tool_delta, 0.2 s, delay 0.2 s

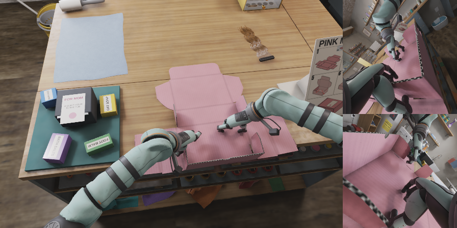R 221 745 397, 0 100 1, -100 0 1, 30, tips 13 10 91, 13 69 91, 5 37 63. L 66 723 330, 10 99 9, -74 14 -66, 30, tips 12 -10 91, 13 -69 91, 5 -37 63. Base. Camera 1606, 1 84 54, 100 -1 0

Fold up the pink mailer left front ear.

R500500511501501500506t502498500i498509502m500501500 L524480504500502518501t500500499i500500500m500500500 B500500500
